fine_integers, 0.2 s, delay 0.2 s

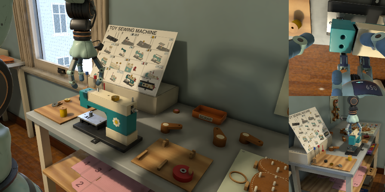R 385 190 176, 0 0 -100, -41 -91 0, 76, tips 0 -45 147, 39 23 147, -41 24 147. Base. Camera -125 -429 435, 76 53 -37, 58 -81 5
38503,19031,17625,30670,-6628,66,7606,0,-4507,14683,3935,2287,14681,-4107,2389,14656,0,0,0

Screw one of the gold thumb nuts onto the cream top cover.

38263,15680,19977,29673,-10229,69,4223,0,-2970,14689,2544,1517,14689,-2533,1445,14665,-2,11,2
